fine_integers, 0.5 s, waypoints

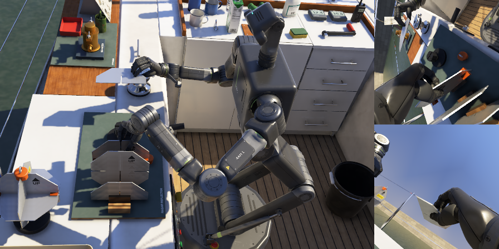R 495 -203 210, 87 46 -19, 12 17 98, 0, tips 17 35 125, 21 46 116, 5 46 113, -11 44 113, -22 45 101. L 519 188 177, 35 20 -91, 1 98 22, 0, tips 17 -33 125, 20 -44 114, 5 -43 111, -11 -44 113, -22 -45 101. Base. Camera 531 1277 1359, -14 -71 -69, -99 9 11
49483,-20270,20966,9509,17526,13665,0,1664,3501,12537,2092,4602,11599,503,4571,11328,-1069,4411,11306,-2183,4530,10122,51881,18801,17718,752,27652,3036,0,1674,-3252,12534,2045,-4358,11421,500,-4303,11068,-1120,-4387,11280,-2213,-4451,10137,0,0,0

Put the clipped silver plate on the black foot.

49458,-20264,21004,9492,17514,13667,0,2014,7260,10666,1903,3265,10617,476,3322,10234,-1111,4410,11384,-2173,4524,10117,51882,18804,20677,746,27642,3051,0,1723,-6206,11409,1938,-3298,10576,512,-3099,10012,-1119,-4379,11281,-2265,-4523,10117,-5,-6,-1
